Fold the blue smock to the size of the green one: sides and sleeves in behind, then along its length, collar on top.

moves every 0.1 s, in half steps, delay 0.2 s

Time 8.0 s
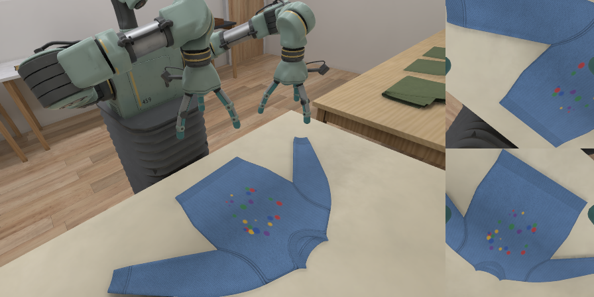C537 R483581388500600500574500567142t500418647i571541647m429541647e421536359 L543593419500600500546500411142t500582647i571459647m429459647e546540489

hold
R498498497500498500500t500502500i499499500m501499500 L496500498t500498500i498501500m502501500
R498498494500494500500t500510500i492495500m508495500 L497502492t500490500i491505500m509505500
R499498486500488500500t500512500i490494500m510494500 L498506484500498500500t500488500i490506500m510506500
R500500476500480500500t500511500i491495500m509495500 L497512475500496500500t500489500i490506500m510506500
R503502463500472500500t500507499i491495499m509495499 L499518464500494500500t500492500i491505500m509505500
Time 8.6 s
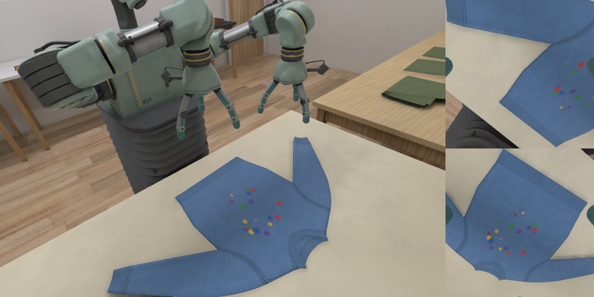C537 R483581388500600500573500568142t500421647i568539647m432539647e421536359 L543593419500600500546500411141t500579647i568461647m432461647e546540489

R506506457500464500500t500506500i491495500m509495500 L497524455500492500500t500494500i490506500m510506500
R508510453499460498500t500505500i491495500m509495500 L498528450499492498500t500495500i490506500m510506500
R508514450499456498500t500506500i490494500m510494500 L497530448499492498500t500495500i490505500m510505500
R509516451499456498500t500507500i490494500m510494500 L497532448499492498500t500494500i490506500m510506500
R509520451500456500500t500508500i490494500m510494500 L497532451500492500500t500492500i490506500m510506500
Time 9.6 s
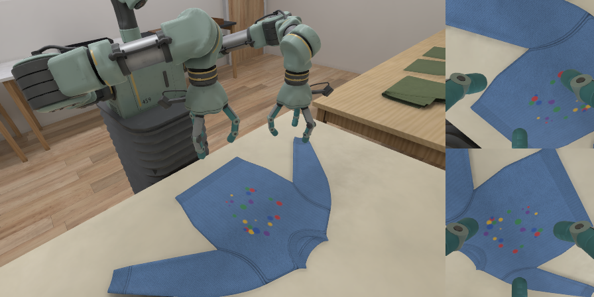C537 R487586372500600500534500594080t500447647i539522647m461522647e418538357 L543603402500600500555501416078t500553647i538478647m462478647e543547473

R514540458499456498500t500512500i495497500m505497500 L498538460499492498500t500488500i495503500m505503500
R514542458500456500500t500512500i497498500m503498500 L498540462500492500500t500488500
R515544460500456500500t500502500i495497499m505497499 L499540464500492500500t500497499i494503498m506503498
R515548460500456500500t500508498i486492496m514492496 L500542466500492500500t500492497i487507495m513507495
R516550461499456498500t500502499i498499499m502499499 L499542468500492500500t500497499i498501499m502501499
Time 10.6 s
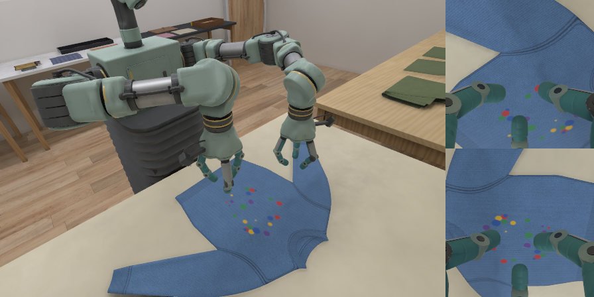C537 R493604355500600500476500597037t500470645i521512644m479512644e422547356 L543620387500600500563500423037t500529646i522487645m478487645e537558458

R518562463500458500500 L500548476500496500500
R519570464499462498500 L499550478
R520580466499468498500 L500552480
R524596468499472498500 L500554483500498500500
R526608471497474500500 L500554483
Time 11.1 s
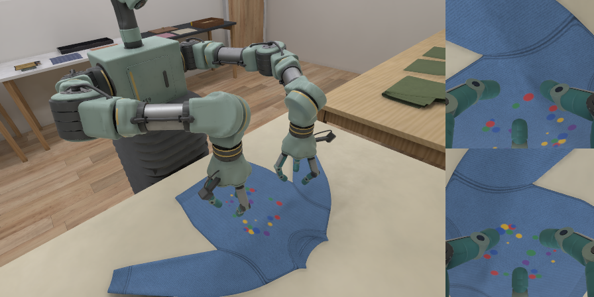C537 R497616347500600501449499586047t500468647i527516647m473516647e427554356 L543629382500600500566500425047t500532646i527484647m473484647e534564452

R524606475497478500500 L498548487500496500500
R520594480497482500500 L497540490
R513570488499488498500 L498528494
R508548494500492500500 L498518497
R503526498 L497510500
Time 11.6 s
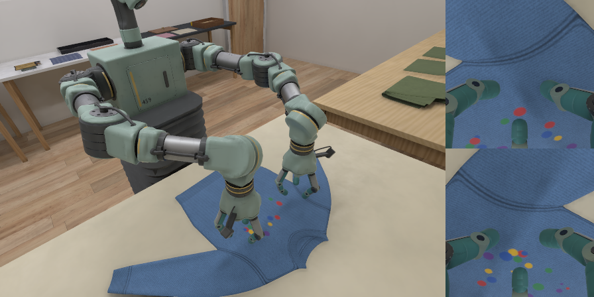C537 R502636341500600500435500576047t500468647i527516647m473516647e434567359 L544640378500600501567501426047t500532646i527484647m473484647e530571447

R500512500500496500500
hold
L498498504
hold
hold
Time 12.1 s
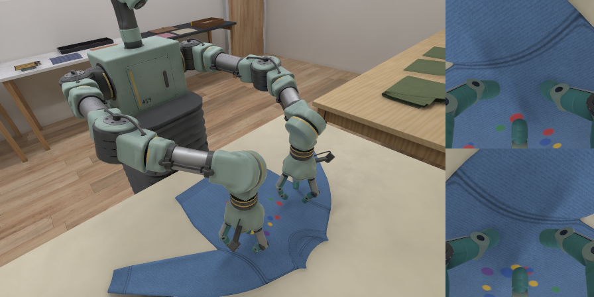C537 R503642340500600500432500574047t500468647i527516647m473516647e436571361 L544642377500600501568501426047t500532646i527484647m473484647e529573446

hold
hold
R495496504 L498496504
R494494505 L499496506
hold
R496494505
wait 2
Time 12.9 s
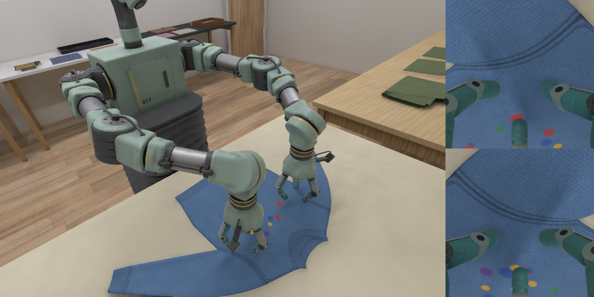C537 R503642340500600500432500573047t500468647i527516647m473516647e436571360 L544642377500600501568501426047t500532646i527484647m473484647e530573446

R498500504 L498500504
R497504502 L498506504
R497512502 L498512504
R497518502 L497518502
R497522502 L497520502
R497522502 L495522504
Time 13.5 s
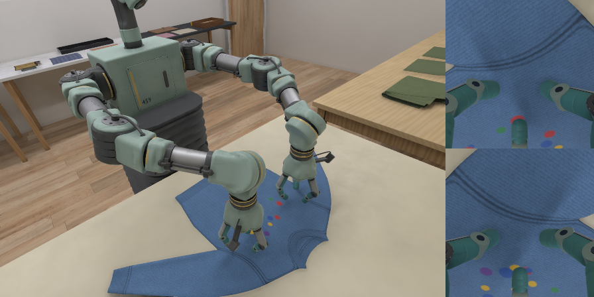C537 R503643340500600500432500573047t500468647i527516647m473516647e436572361 L544643378500600500568500426047t500532646i527484647m473484647e530573446

R497518502 L498518504
R497514502 L498514504
hold
hold
L497500502
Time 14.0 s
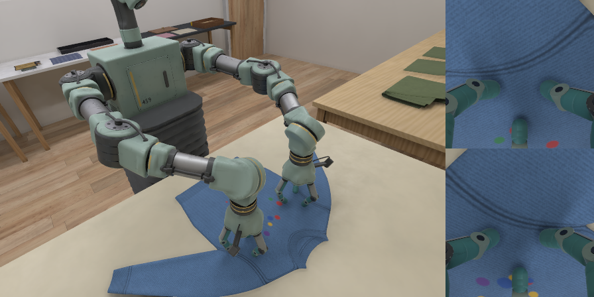C537 R503647340500600500432500573047t500468647i527516647m473516647e436574361 L544647377500600501568501426047t500532646i527484647m473484647e529576446

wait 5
R497500502 L498500504
Li501500499m499500499
R497502502 L498502504
hold
Ri501500500m499500500 Lm499500500
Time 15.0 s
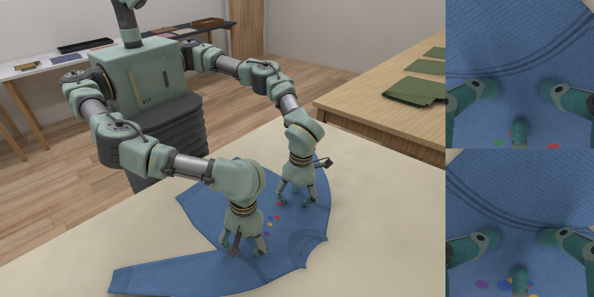C537 R503648340500600500432500573047t500468647i527516647m473516647e436575361 L544648377500600501568501426047t500532646i527484647m473484647e529577446

hold
Lt500496499i496503499m504503499
Lt500494498i493504498m507504498
hold
Lt500497500i497502500m503502500
R496500505t500501500i502501500 L495498504t500500501i500500501m500500501
R495500506 L493498507m499499501
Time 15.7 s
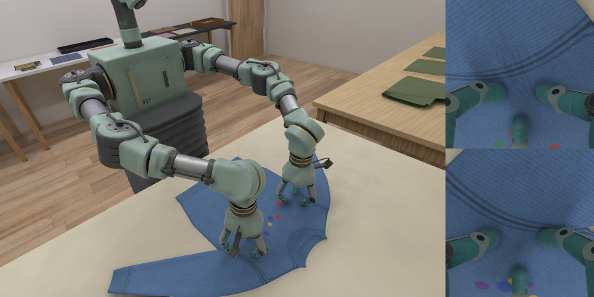C537 R503648340500600500432500573047t500468647i527516646m473516646e436575361 L544649377500600500568500426035t500527645i522487644m478487644e529577446

R490500510m499501500 L490498510i501499501
R486500515 L484498516i501499501m499499501
R481500521 L481498521m498499501
R477500526m498501501 L477498526i501499501
R472500530i501501501 L474500529
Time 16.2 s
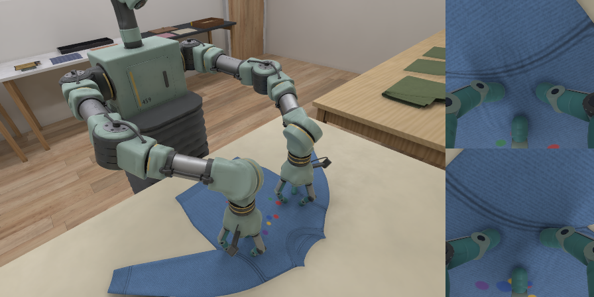C537 R502648341500600500432500573047t500469647i528516646m473515646e435575360 L543648379500600500568500426037t500527646i523487646m478487645e530577447

R471500531 L472500530
R469500529 L471500531i502499501
R471500531 L471498531
R471500531t500499500i501501501m499502501 L471498531t500501501
R471500531 L471500531
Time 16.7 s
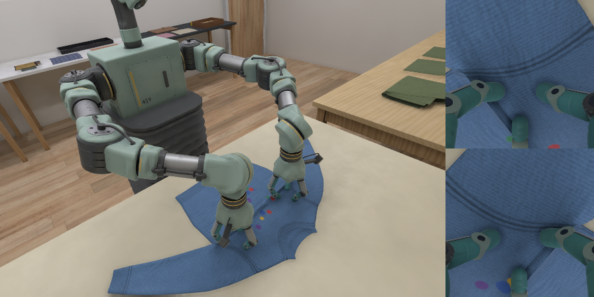C537 R497648346500600500432500573047t500469647i527515646m472515646e429574356 L538648384500600500568500426037t500527646i523487646m477487646e535576452

R471500531 L471500531
R471500531 L472500533t500499500i501499500
R472500530 L472500530
R474500526i501502501 L477500526
R481500521 L481500521500500500500
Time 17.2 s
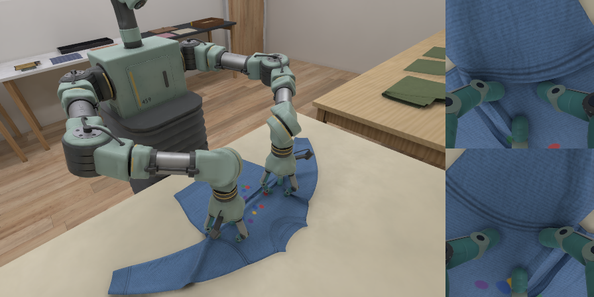C537 R492648352500600500432500573047t500468647i527515647m473515647e424573353 L533648389500600500568500426038t500528647i523487646m477487646e538575458

R486500515m499502500 L486500515
R490500510
Ri502502500 L495500506
hold
hold
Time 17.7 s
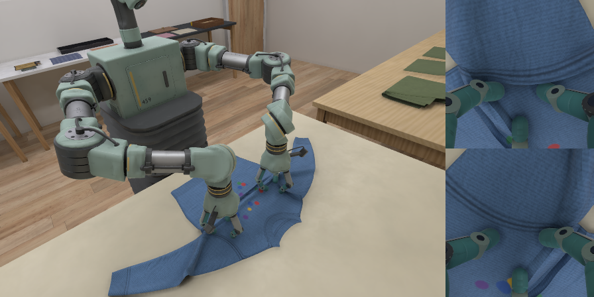C537 R490648355500600500432500573047t500468647i527515647m472516647e421572352 L531648392500600500568500426038t500528646i523487646m477487646e540575461

R497494502 L497492502
R498484501i502502501 L497484502
R500468500t500501500 L500468500
R503454498i500501500m500500501 L502454496
R508450494i499499500m500499500 L507450490t500504500i503498501m496498501
R516454488m501499500 L513456483
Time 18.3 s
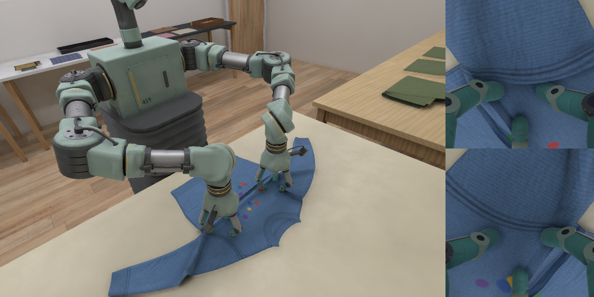C537 R489647355500600500432500573050t500468647i529517647m472517647e421571351 L530647392500600500568500426039t500527646i524487646m476487646e540574461

R532466479t500499500 L521466470
R546474472 L531476458
R553484464 L538484450i501499500
R553492464 L539492448
R548500463 L535500453
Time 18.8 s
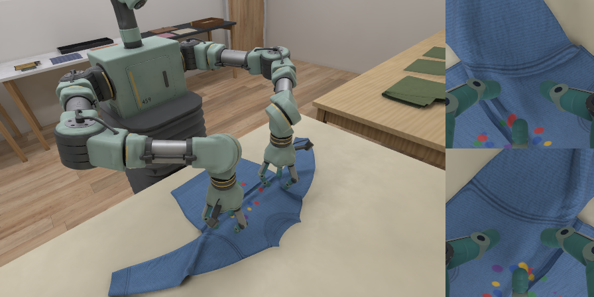C537 R494639352500600500432500573048t500468647i528516647m472516647e424567353 L533640388500600500568500426046t500531646i527485647m473485647e539569458

R542508465 L531508458
R532510472 L524510468
R522508479 L518510477
hold
hold
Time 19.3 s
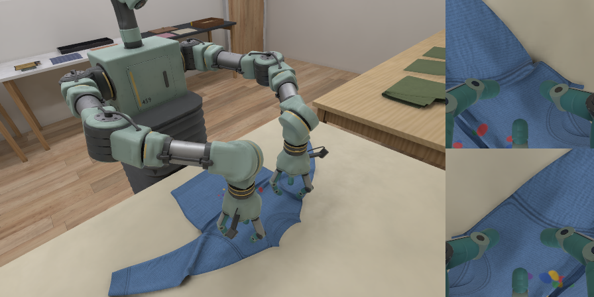C537 R503640345500600501432499573048t500468647i528516647m472516647e435569360 L540640379500600501568501426047t500531646i527484647m473485647e531571448

R498500501
hold
hold
hold
R501498504t500503500i498498500m502498500 L496500501i499501500m501500500
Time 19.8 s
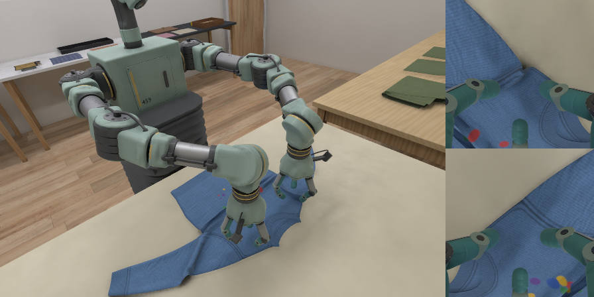C537 R505641343500600500432500573048t500468647i528516647m472516647e437570361 L542641377500600500568500426047t500531646i527484647m473485647e530572446

R505502506t500503499i495497498m505497498 L493502497t500497499i495503498m505503498
R510508510t500502500i498499500m502499500 L490508493t500498500i498501500m502501500
R514514512 L486514491t500497500i496502499m504502499
R514518512 L485518489t500500501i501499501m499499501
R511522512 L486520491
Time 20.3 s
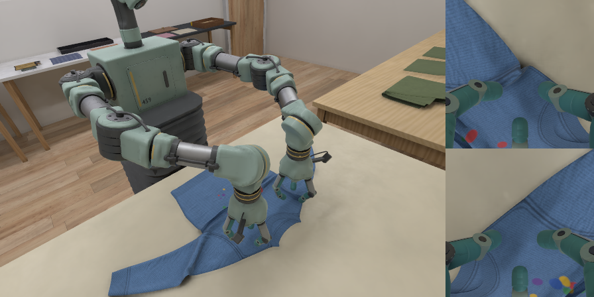C537 R506642344500600500432500573042t500471646i525514646m475514646e438571362 L541642376500600500568500426041t500529646i525486646m475486646e529572445

R506524508 L491522494
R503526508 L493524500
R499520506 L496522501
R498516504 L497516502
L497508502
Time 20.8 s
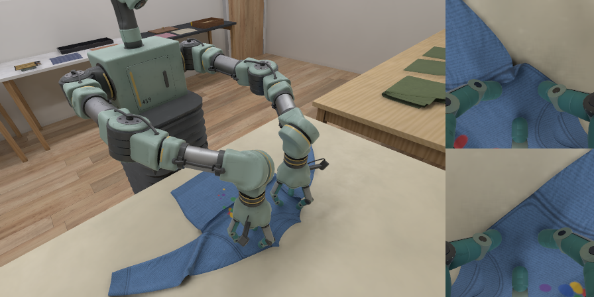C537 R508647345500600500432500573043t500470646i526515647m475515647e441574365 L539647374500600500568500426042t500530647i525485647m475485647e526575443

R497504502
hold
Ri500500499 Li501500500
hold
hold
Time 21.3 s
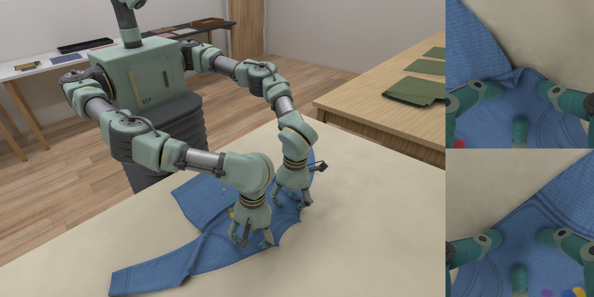C537 R508648345500600500432500573043t500470646i525515647m475515647e442575365 L539648374500600500568500426042t500530647i525485646m475485647e526576443

Rt500505500i496498500m504497500 Lt500494500i497503501m505503500
Ri497498500
Rt500505500i497498500m504497500 Lt500494500
Rt500505500i496498500m505497500 Lt500494500i495503500m505503500
Rt500505500m505497500 Lt500494500i495503500m505503500
Rt500505500i497498500 Lt500494500i494503500m505503500
Rt500505500i496498500m506497499 Lt500494500i495503500m506503500
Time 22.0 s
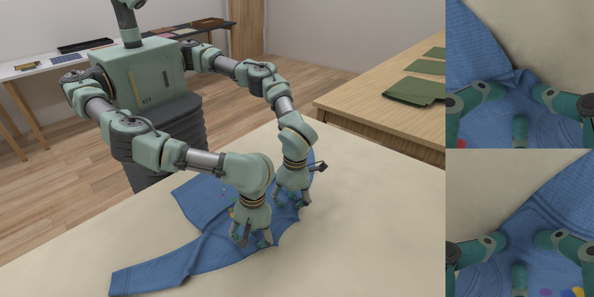C537 R508648345500600500432500573034t500476647i522513646m478513647e442576365 L539648374500600500568500426032t500523647i522488647m479488647e526576442

Rt500505500i497498500m506497499 Lt500494499i495503499m506503499
Rt500505500i497498500 Lt500494500i494503500m507503499
Rt500505500i496498500m505498500 Lt500494500m507503499
Rt500505500i496498500m505498500 Lt500495500i495502500m506503499
Rt500505500i496498500m505497500 Lt500494499i495503499m502501499
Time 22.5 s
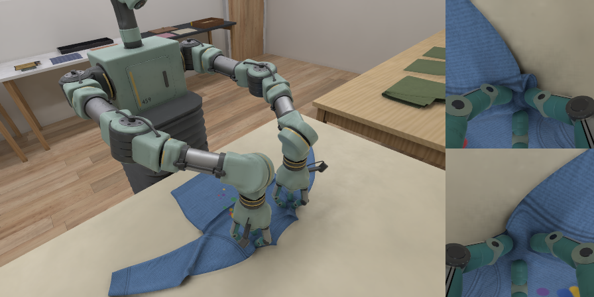C537 R508648345500600500432500573022t500484647i518510646m483509647e442576365 L539648374500600500568500426017t500514647i515492647m483491647e526576442

Rt500505500i496497500m506497499 Lt500494499i495503499
Rt500505500i496497500m502499499 Li495503499
Rt500505500i496497500 Lt500495500i495503500
Rt500506500i496497500m501500499 Lt500494499i499502499
Rt500506499i495497499 Lt500495497i494505496m506503497
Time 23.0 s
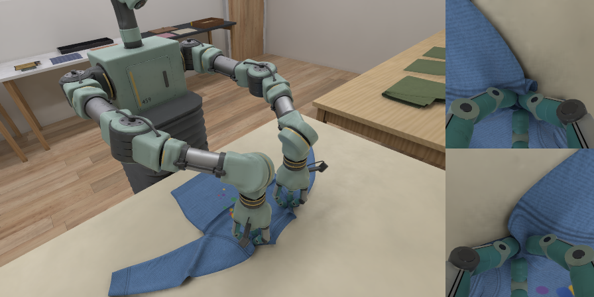C537 R509648345500600501432500573012t500490647i513508647m485508648e442575365 L539648374500600500568500426008t500507647i510493647m485492647e526576443

Rt500507499i495496499 Lt500486492i483511489m518509491
Rt500503499i498498499 Lt500479486i474517480m526514483
Rt500511494i488491493m512493494 Lt500476484i471519477m526515481
Rt500520488i477485484m523487486
Rt500525483i471481477m528484480 Lt500477485m524514482
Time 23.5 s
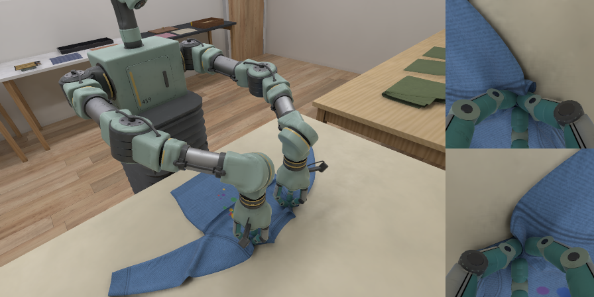C537 R509648345500600500432500573008t500494648i511508648m485509647e442575365 L539648374500600500568500426003t500506647i508493647m490494645e526576442

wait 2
R495496504 L498496504
R495490504 L498492504
R495482504 L496482505
R495472504 L496474505
R495464504 L495466506
R496462505 L495462506
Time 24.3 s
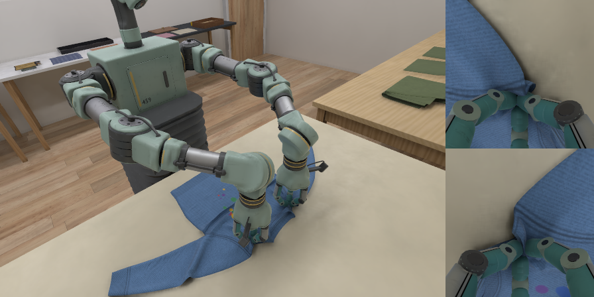C537 R509648345500600500432500573003t500496647i509509647m490507645e441575365 L539648374500600500568500426002t500505647i508493647m490494645e526576443

R496460505 L494462505
R495462506 L495464504
R496468505 L497468502
R496474505 L498476504
L496484505
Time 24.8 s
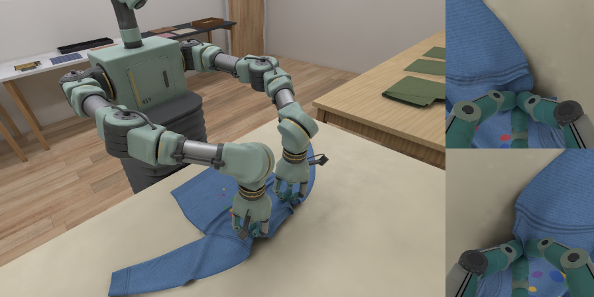C537 R508641346500600500432500573003t500496647i509509647m490507645e440571364 L539641374500600500568500426002t500505647i507492647m490494645e527572444

hold
hold
hold
hold
hold
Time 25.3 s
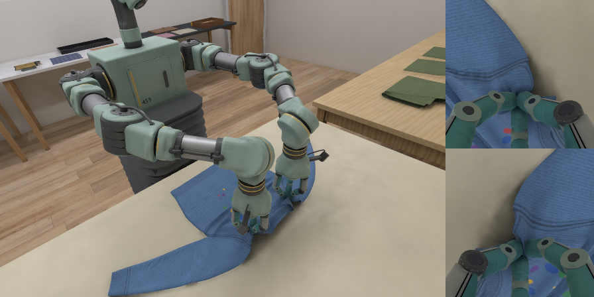C537 R508638346500600500432500573003t500496647i509509647m490507645e440569364 L538639374500600500568500426001t500505647i506492647m490494645e528570444

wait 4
R497492502499500498500 L497492502
R495486504498500497500 L497486502497500500500
R495474504495500496500 L496474505495500496500
R494464505493502493500 L495464506493500493500
R494448505490500490500 L495448506490500490500
R492436506489500488500 L493436507489500488500
R493426507486500488500 L493426507486500488500
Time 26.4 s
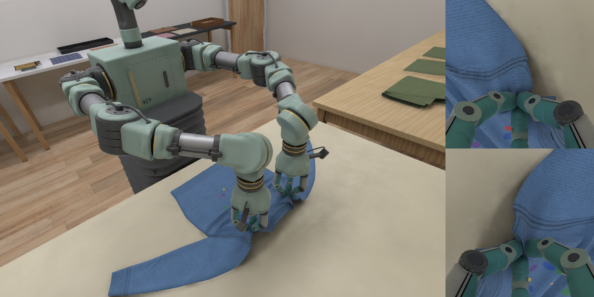C537 R508636346502600498432502573003t500496647i509509647m490507645e438567362 L538636374501600498568498426001t500505647i506492647m490494645e529568446

R493422507486500488500 L493424507485500486500
R494422505485500486500e470466485 L496422508485500486500
R495424506485500486500e472466488 L495424506485500486500
R494424505485500486500 L496422505485500486500
R494422505485500486500 L495422504485500486500
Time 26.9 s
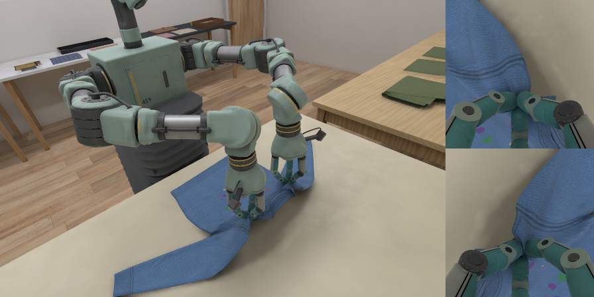C537 R508623347510599490433514573003t500496647i509509647m490507645e431558358 L538623375510599490567486427001t500505647i506492647m490494645e534560452

R495422504485500486500 L496422505485500486500
R495422504485500486500 L496422505485500486500
R497424502485500486500 L496424505486500488500
R497422502485500486500 L498424504486500488500
R497424502485500486500 L497422502485500486500
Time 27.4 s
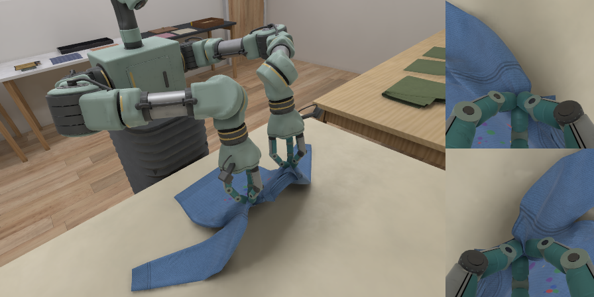C537 R507609347519596480435528571003t500496647i509509647m490507645e425550357 L537609375519596480565472429001t500505647i506492647m490494645e536551458

R496422505485500486500 L497422502485500486500
R497422502484500484500 L497422502484500484500
R497422502484500484500 L500424503484500484500
R498424501484500484500 L498424501484500484500
R500424500484500484500 L500424500483500483500
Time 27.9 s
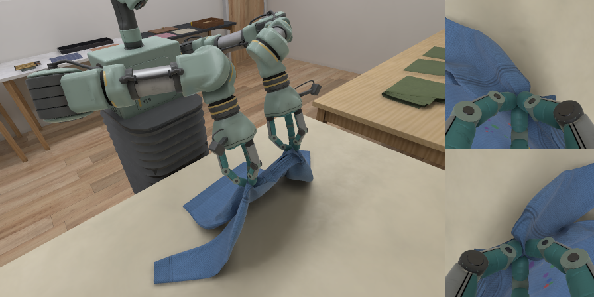C537 R507594347527591470438540567003t500496647i509509647m490507645e421542357 L538594375527592470562460433001t500505647i506492647m490494645e536543462

R502424499484500484500 L502424499483500483500
R500424497483500483500 L502424499483500483500
R500424497483500483500 L502424499484500484500
R500424497481500484500 L502422499484500484500
R502424499482500486500 L502422499484500484500
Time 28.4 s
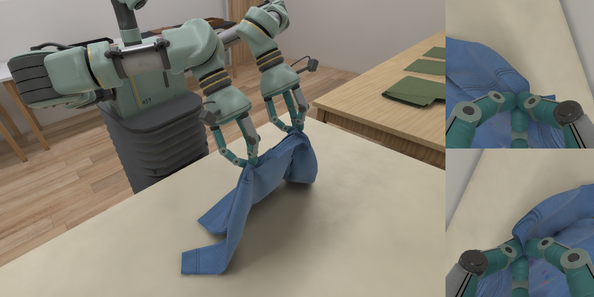C537 R508580346537584461443554562003t500496647i509509647m490507645e417535358 L538580374537584460557446438001t500505647i506492647m490494645e535536466

R502422499482500486500 L503424498481500484500
R502424499483500483500 L503424498481500484500
R503424498483500483500 L503424498481500484500
R502426496483500483500 L503424498483500483500
R502424496483500483500 L503424498483500483500
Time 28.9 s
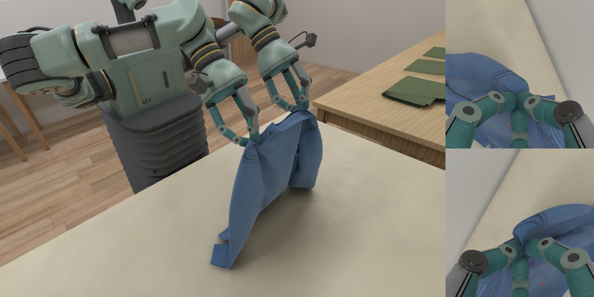C537 R509565345545575451449566555003t500496647i509509647m490507645e414529360 L539566373545575451551434445001t500505647i506492647m490494645e534530469

R502424496483502483500 L503424498483500483500
R502424496480502482500 L503424498482500481500
R504424495480500482500 L505426496482500481500
R504426495481500484500 L504426495483500483500
R504432495484500484500 L504434495484500484500
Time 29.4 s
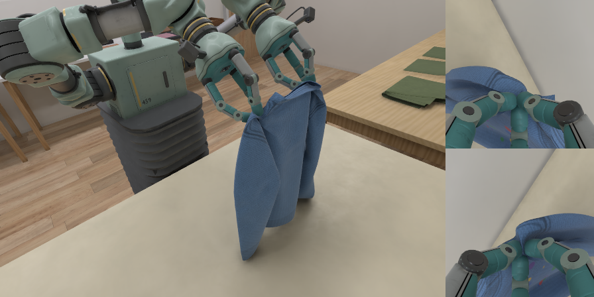C537 R510551344552563443457577547003t500496647i509509647m490507645e411524361 L540551372552564443543423453001t500505647i506492647m490494645e532525472

R502442496486500488500 L502442496486500488500
R502458499490500490500 L502458499489500491500
R502470499493500493500 L502470499
R500482500 L501482502495500496500
hold
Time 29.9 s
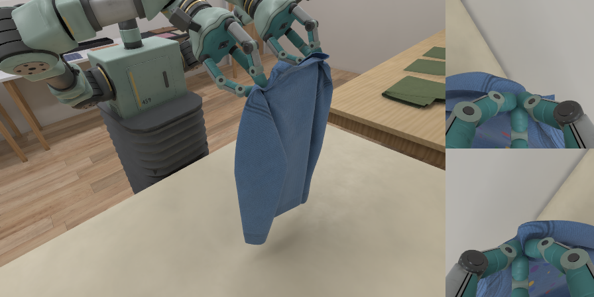C537 R511539343558552437465585538003t500496647i509509647m490507645e410520363 L541539371558552437535415461001t500505647i506492647m490494645e531522473

hold
hold
hold
hold
hold
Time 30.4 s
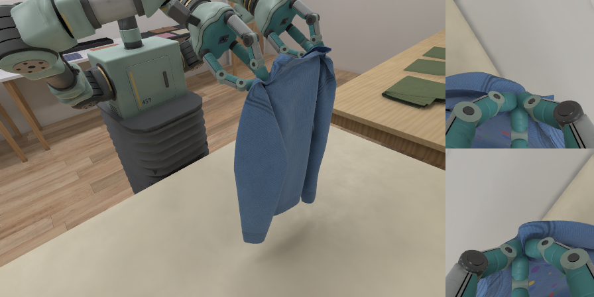C537 R511537342559550436466587537003t500496647i509509647m490507645e409520363 L542537371558550436534413463001t500505647i506492647m490494645e531521474

hold
hold
hold
hold
hold
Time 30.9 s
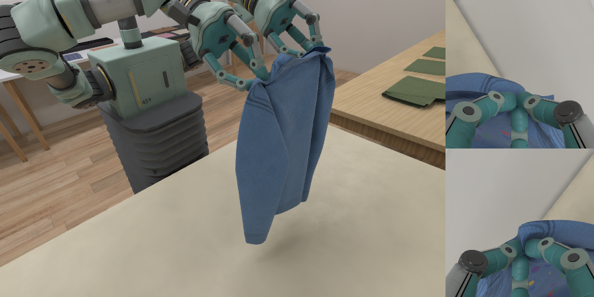C537 R511537342559550436466587537003t500496647i509509647m490507645e409520363 L542537371558550436534413463001t500505647i506492647m490494645e531521474

hold
hold
hold
hold
hold
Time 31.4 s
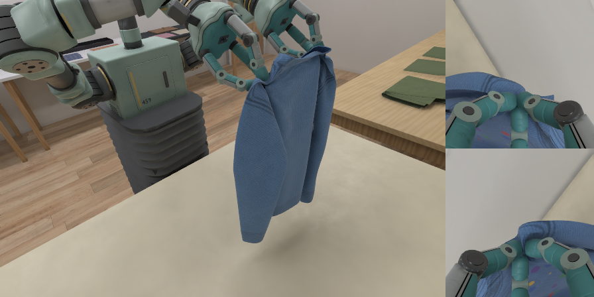C537 R511537342559550436466587537003t500496647i509509647m490507645e409520363 L542537371558550436534413463001t500505647i506492647m490494645e531521474

hold
hold
hold
hold
hold
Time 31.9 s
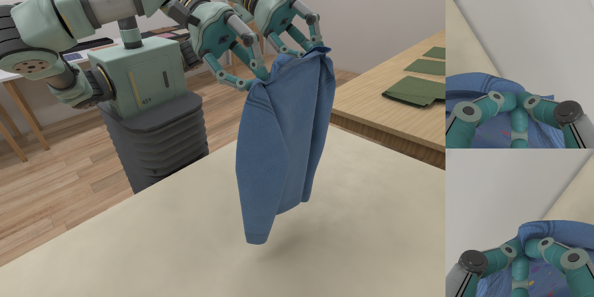C537 R511537342559550436466587537003t500496647i509509647m490507645e409520363 L542537371558550436534413463001t500505647i506492647m490494645e531521474

hold
hold
hold
hold
hold
